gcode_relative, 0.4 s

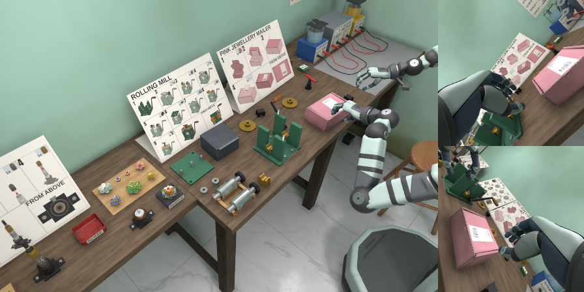R 570 -121 154, 38 32 -87, 66 56 50, 20, tips 13 23 104, 18 56 106, 3 56 105, -11 56 102. L 521 96 148, 50 -2 -87, -87 1 -50, 29, tips 13 -18 105, 18 -60 106, 3 -60 105, -11 -61 102. Base. Camera 75 1064 996, 54 -43 -72, -64 -77 -2

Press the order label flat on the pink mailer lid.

T1 G91 G1 X5.3 Y17.0 Z-9.3 A0.8 B-0.6 C4.1 S9.5
T1 M100 (thumb) -0.1 4.4 -0.4
T1 M100 (index) -0.4 -5.6 -0.3
T1 M100 (middle) 0.0 -5.1 0.0
T1 M100 (ring) -0.1 -5.9 -0.2
